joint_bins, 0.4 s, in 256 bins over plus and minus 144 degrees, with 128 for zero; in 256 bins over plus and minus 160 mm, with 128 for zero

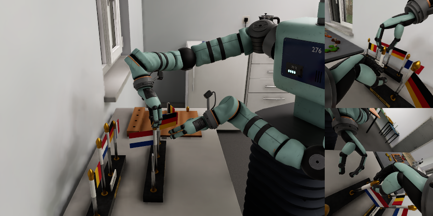R joints 64 44 -42 76 125 -95 -26, 545 -148 202, 0 -2 -100, 0 100 -2, 9, tips 12 29 103, 20 51 105, 5 51 104. L joints 40 2 -57 95 1 -82 151, 472 -154 153, 42 -74 -53, -87 -50 0, 13, tips 13 -27 104, 18 -52 105, 4 -52 105. Torso joints 272. Base. Camera 841 601 589, -37 -85 -38, -92 40 -1

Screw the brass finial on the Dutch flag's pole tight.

124 135 124 148 95 143 181 0 128 128 128 128 128 128 128 128 128 128 128 128 128 128 128 128 44 128 128 128 128 128 128 128 128 128 128 128 128 128
